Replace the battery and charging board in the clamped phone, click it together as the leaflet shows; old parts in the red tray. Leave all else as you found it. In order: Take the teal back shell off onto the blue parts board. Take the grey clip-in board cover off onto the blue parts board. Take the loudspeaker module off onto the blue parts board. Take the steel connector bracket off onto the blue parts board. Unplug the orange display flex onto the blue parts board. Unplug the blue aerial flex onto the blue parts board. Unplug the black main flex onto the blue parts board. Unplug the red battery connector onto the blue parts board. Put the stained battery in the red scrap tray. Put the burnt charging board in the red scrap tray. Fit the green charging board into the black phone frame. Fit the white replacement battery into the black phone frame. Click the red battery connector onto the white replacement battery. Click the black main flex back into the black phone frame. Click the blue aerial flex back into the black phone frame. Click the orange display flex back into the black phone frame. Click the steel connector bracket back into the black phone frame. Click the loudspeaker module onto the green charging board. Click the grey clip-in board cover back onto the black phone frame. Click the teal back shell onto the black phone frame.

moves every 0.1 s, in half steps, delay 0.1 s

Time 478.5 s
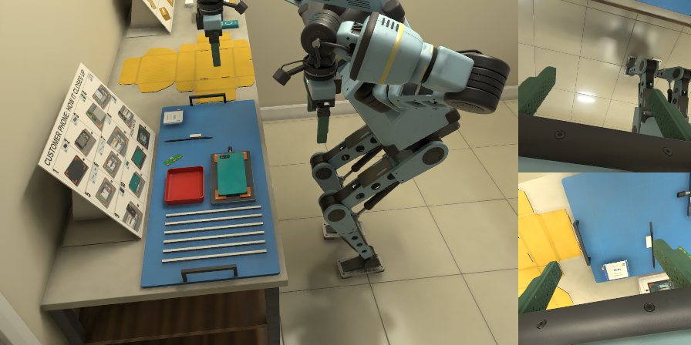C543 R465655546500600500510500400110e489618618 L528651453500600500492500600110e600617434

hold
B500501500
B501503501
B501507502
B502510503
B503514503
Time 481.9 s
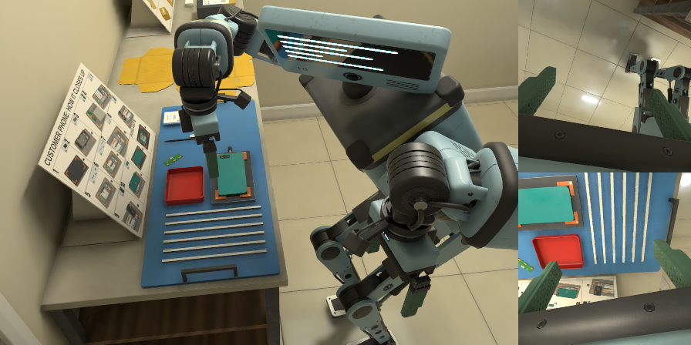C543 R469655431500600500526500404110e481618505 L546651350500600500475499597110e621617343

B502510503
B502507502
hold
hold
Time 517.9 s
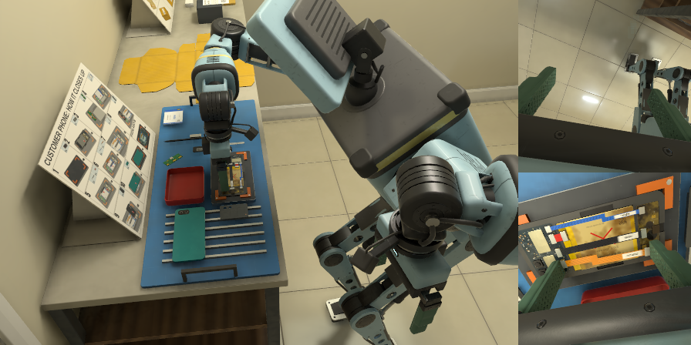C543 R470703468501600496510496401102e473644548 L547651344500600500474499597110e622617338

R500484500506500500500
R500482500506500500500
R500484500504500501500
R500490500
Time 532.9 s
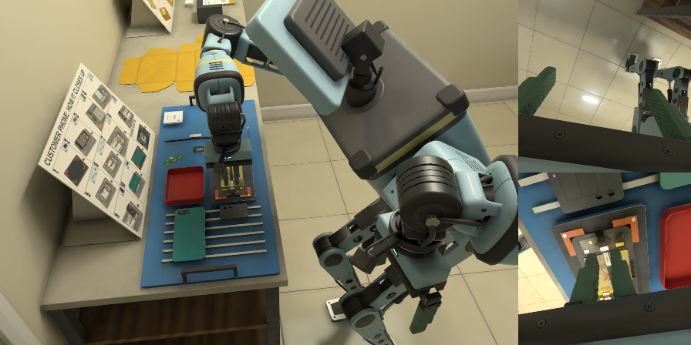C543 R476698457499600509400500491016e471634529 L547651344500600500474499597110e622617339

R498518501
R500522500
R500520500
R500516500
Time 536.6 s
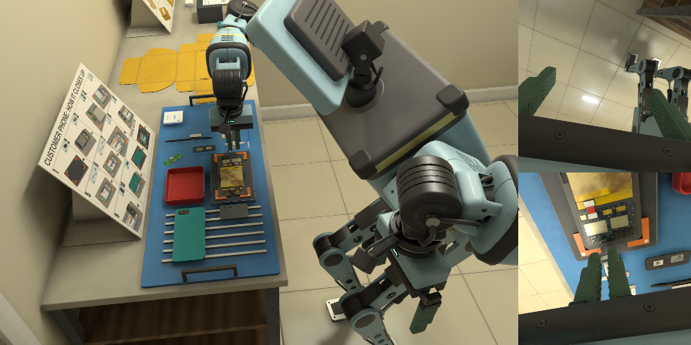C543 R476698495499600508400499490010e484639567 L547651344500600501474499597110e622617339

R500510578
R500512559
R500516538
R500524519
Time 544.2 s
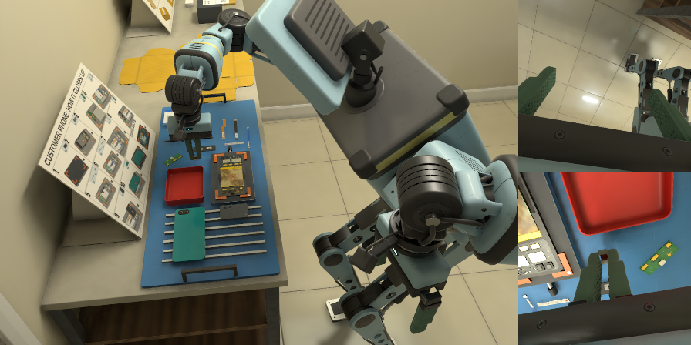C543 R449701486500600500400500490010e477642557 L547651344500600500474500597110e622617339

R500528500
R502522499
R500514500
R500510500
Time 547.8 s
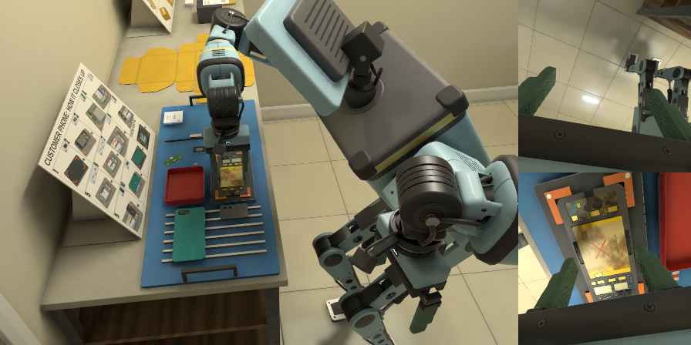C543 R475699468500600500400500490068e474637545 L547651344500600500474499597110e622617339

R500522500499502498500
R500516500
R500508500500500500500
hold
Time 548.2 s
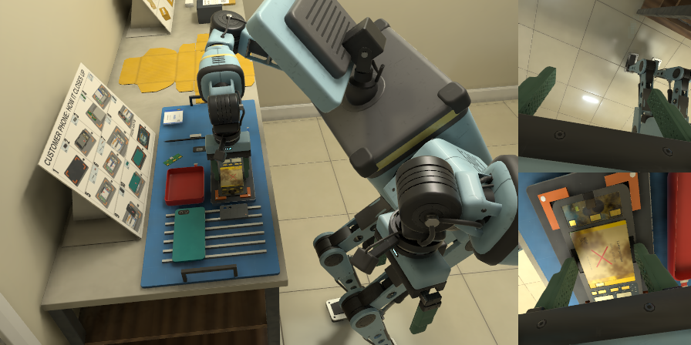C543 R475704468500600500400500491068e473638545 L548651344500600500474499597110e622617338

hold
R500506500500500500482
hold
hold
hold
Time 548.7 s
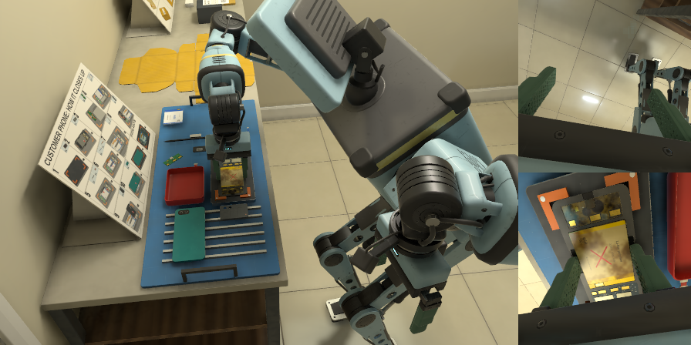C543 R475704468500600500400500491060e473638545 L548651344500600500474499597110e622617338

R500504500
R500500500
R500496500
R500494500
R500490500
R500486500
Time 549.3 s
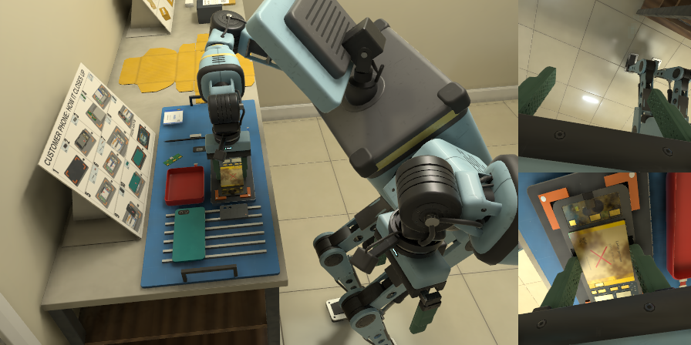C543 R475703468500600500400500491059e473638545 L547651344500600500474499597110e622617338

R500482500
R500480500
R500484500
hold
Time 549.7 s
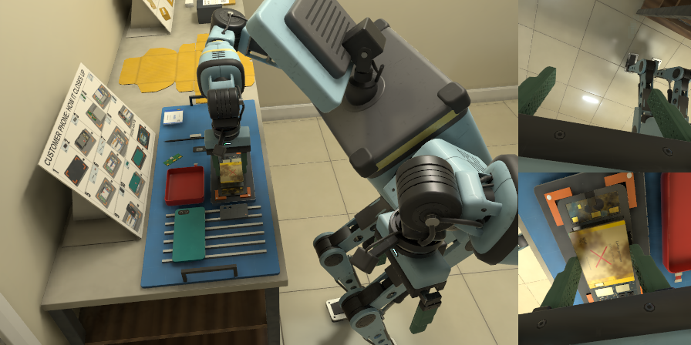C543 R475699468500600500400500491059e474636545 L547651344500600500474499597110e622617338

hold
hold
R486498496
R470494491
R448494483
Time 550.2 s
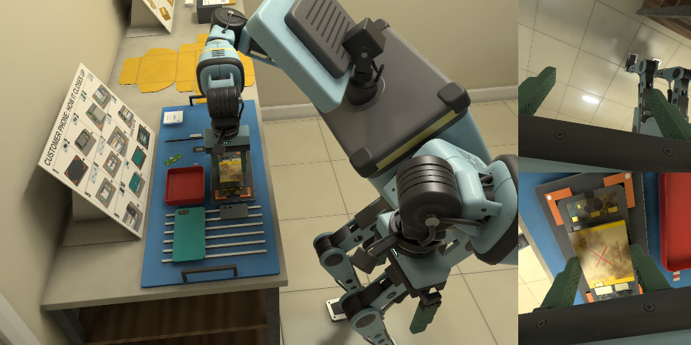C543 R474699468500600500400500491059e474636545 L548651344500600500474499597110e622617338

R427496478e492502475
R415500473e491500465
R411502473
R420504476
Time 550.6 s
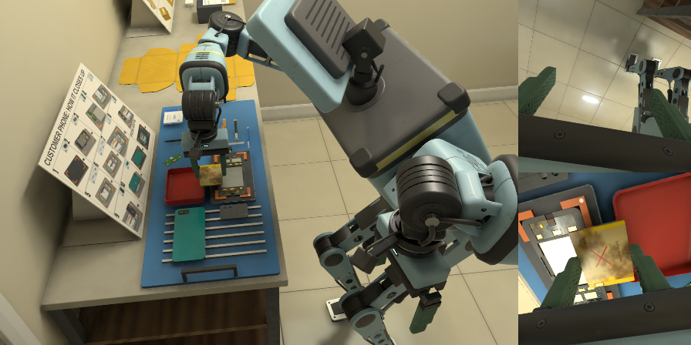C543 R460698463501600500400501491059e472637540 L547651344500600500474500597110e622617338

R435506481
R456508487
R472508492
R488504496
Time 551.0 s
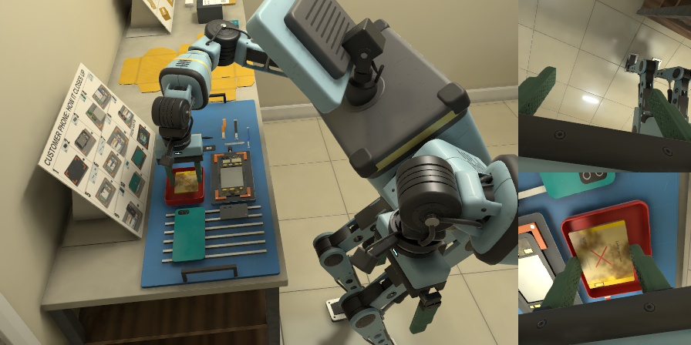C543 R445699459501600500400501491059e470639533 L547651344500600500474500597110e622617338

hold
R500500500
hold
R500502500
R503516501
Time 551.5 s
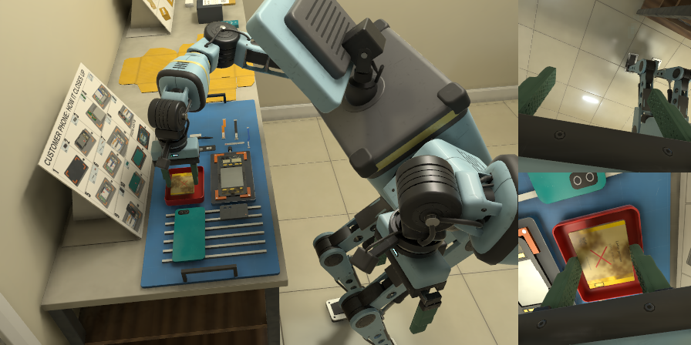C543 R444699459500600499400500491059e470640532 L547651344500600500474499597110e622617338

R504528501
R504528501
R502522499500498500500
R500516500
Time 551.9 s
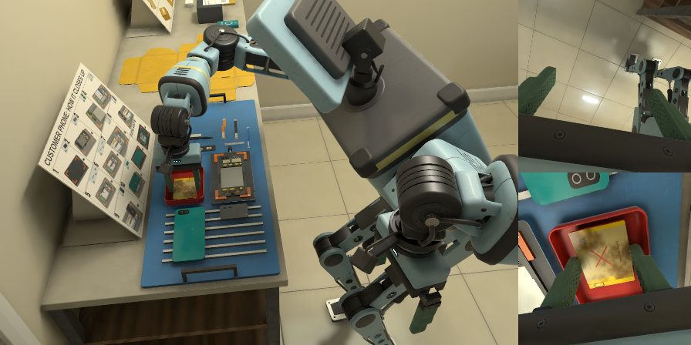C543 R444705459500600500400500491059e469642532 L547651344500600500474499597110e622617338

R500510500500500500500
R500504500
hold
hold
R500504500500500500510
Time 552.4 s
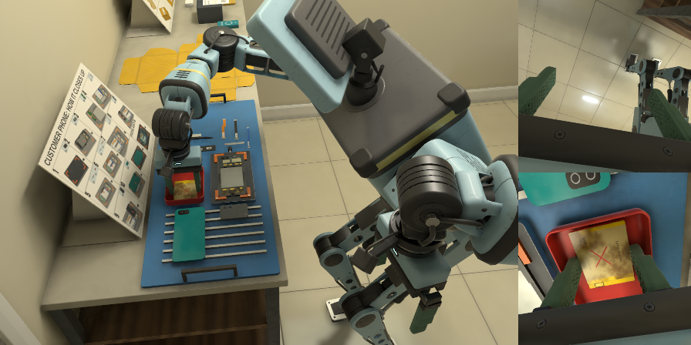C543 R444706459500600500400500490059e469643532 L548651344500600500474499597110e622617338

R500504500500500500506
R500502500
hold
R500496500
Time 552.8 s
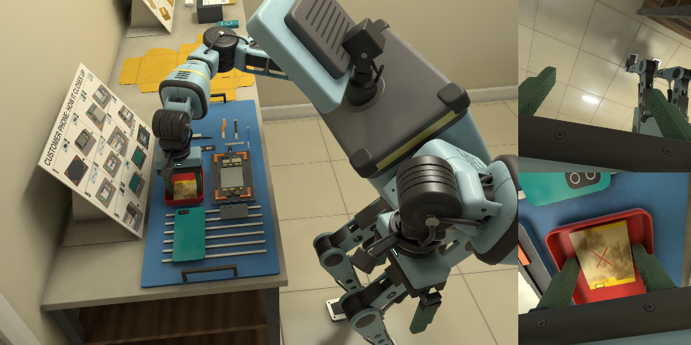C543 R444707459500600500400500490065e469643532 L547651344500600500474499597110e622617338

R500488500
R500480500
R500474500
R510472499500500500460
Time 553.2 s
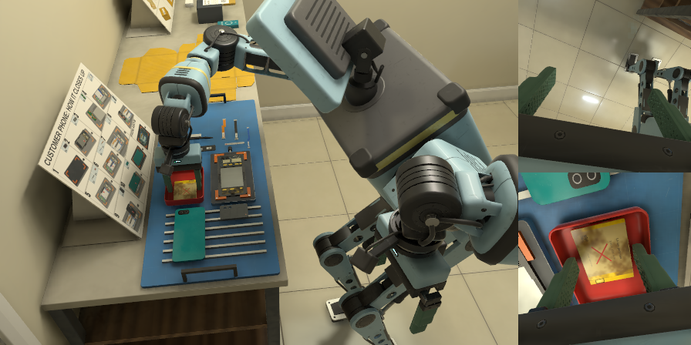C543 R444704459500600500400500490065e469642532 L547651344500600500474499597110e622617338

R526474496500500500460
R547478491500500500460e507474502
R572484487500500500464
R585490484
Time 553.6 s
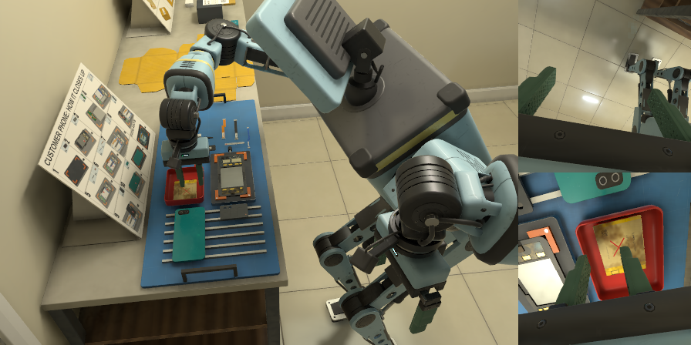C543 R452698457499600499400499490030e470638533 L547651344500600500474499597110e622617338

R587496484
R578500487
R566502489
R550502492
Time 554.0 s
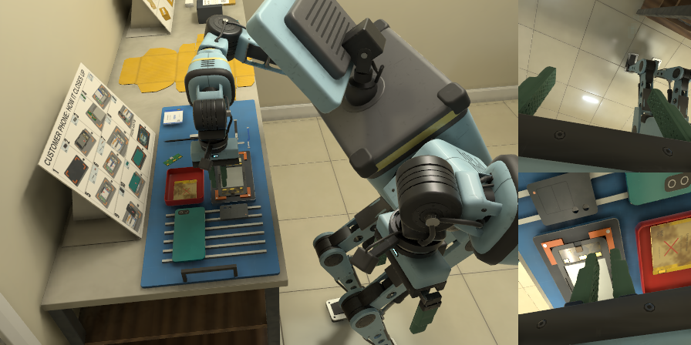C543 R470698454499600500400499490015e471635532 L547651344500600500474499597110e622617338

R534504495
R520504496
R508502497
hold
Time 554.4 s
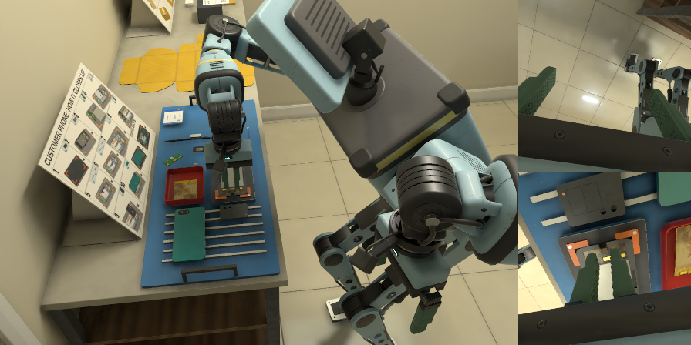C543 R476698453499600500400499490015e471635530 L547651344500600500474499597110e622617338

hold
R500512500501502497500
R500524500e497508497
R500526500e497506499
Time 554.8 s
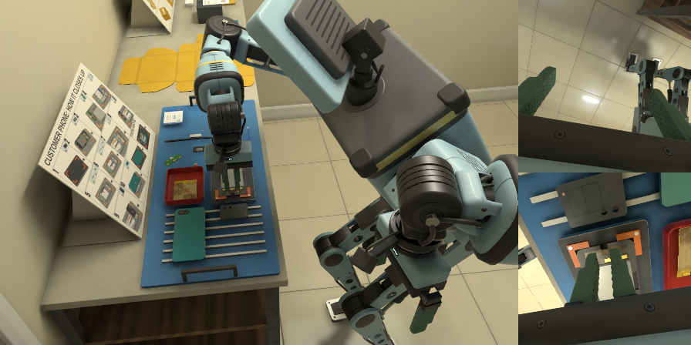C543 R477700453501600500400501491015e471635530 L548651344500600500474499597110e622617338

R500518500
R500512500
R500508500
hold
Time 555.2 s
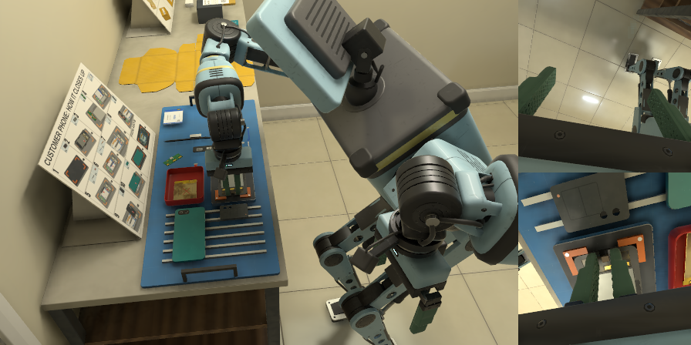C543 R476704453501600500400501491015e470637529 L547651344500600500474499597110e622617338

hold
R500504500500500500485
hold
hold
hold
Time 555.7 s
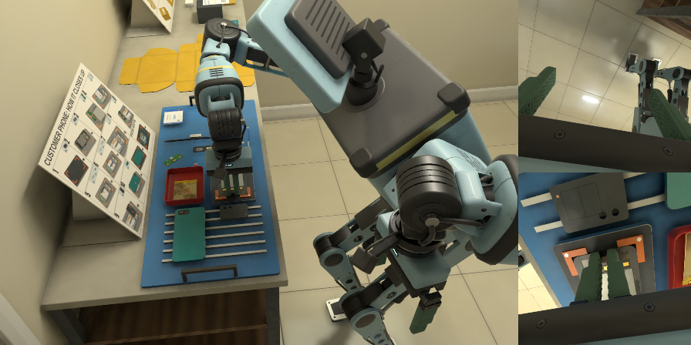C543 R476704453500600500400500491008e470637529 L547651344500600500474499597110e622617338

hold
R503502501
R501498502
R501496502
R500492500
R500488500
R500486500
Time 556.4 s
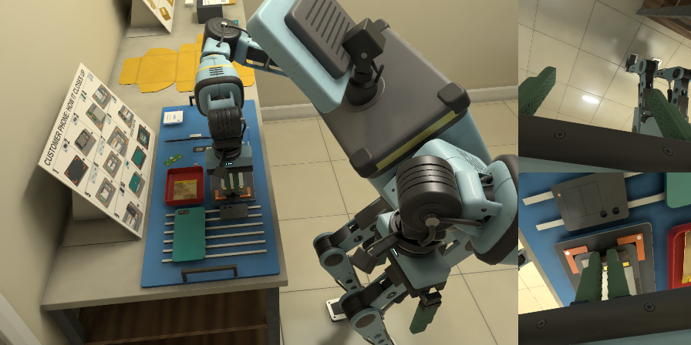C543 R476702453500600500400500491008e470636529 L547651344500600500474499597110e622617338

R500482500
R500480500
R500488500
hold
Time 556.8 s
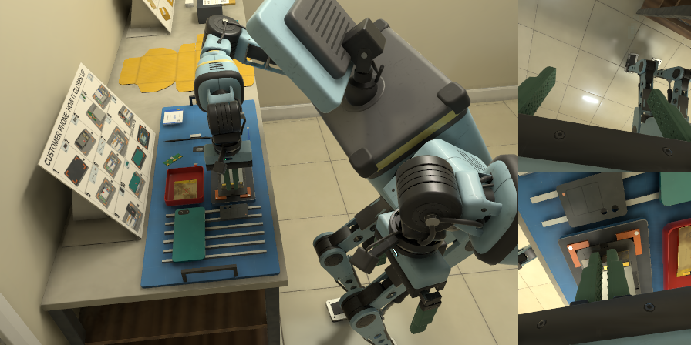C543 R477699453500600500400500491008e471635530 L547651344500600500474499597110e622617338

hold
R489498506
R477496512
R459496524
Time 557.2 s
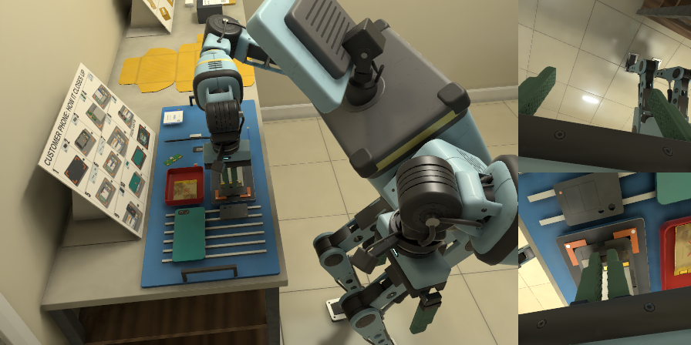C543 R475698454500600500400500491008e471635530 L548651344500600500474499597110e622617338

R444498533
R429498540
R422500545e505508534
R422502545e507504534
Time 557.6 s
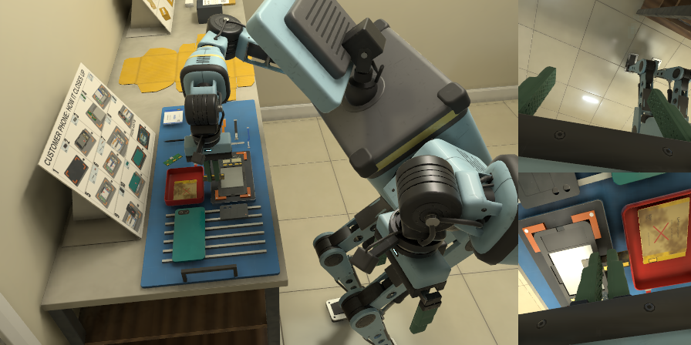C543 R462698461501600500400501491008e471637537 L547651344500600500474499597110e622617338

R428502543
R439504537
R451504529501498502500
R466506518
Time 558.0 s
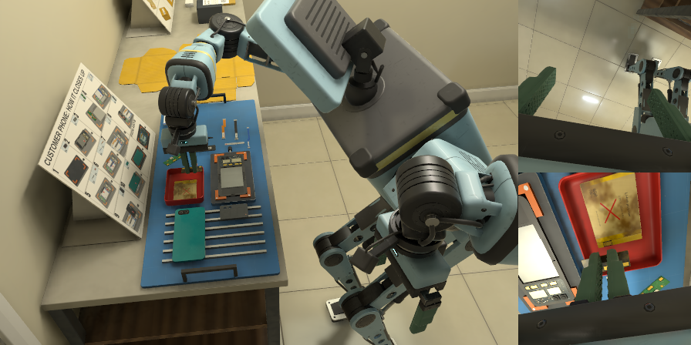C543 R447698470501600500400501491008e472639543 L547651344500600500474499597110e622617338

R478506511500500500500
R489504506
hold
hold
